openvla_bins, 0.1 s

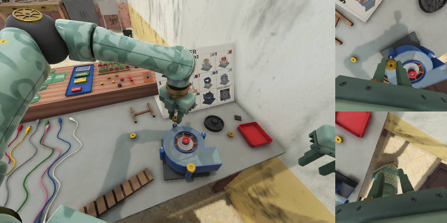R 391 145 348, 0 70 72, 84 39 -38, 34. L 29 24 482, -1 70 72, 78 45 -43, 24. Base. Head 15 46. Camera 526, 0 -70 -72

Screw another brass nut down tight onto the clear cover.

128 128 128 128 128 128 79 129 130 130 128 128 128 0 128 128 128 128 128
